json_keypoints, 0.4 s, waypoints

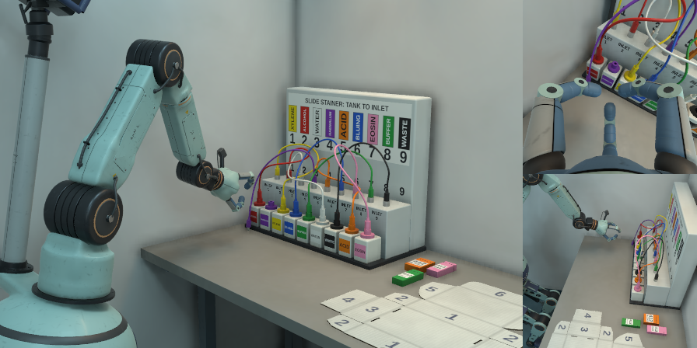R 573 245 158, 87 29 -41, 21 -95 -23, 27, tips 0 -22 133, 19 11 133, -19 11 133. Base. Camera -595 -1218 610, 63 75 -21, 76 -65 0
{"arm": {"points": [468.8, 210.7, 206.7, 567.9, 267.6, 162.9, 577.7, 222.5, 152.2], "thumb": [0.0, -21.7, 132.7], "index": [18.7, 10.8, 132.7], "middle": [-18.8, 10.9, 132.9]}, "base": [0.0, 0.0, 0.000]}

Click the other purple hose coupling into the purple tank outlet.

{"arm": {"points": [508.7, 297.7, 136.7, 612.9, 344.8, 93.4, 608.1, 306.3, 66.0], "thumb": [0.0, -22.4, 132.6], "index": [19.1, 10.5, 132.6], "middle": [-18.5, 11.1, 132.9]}}
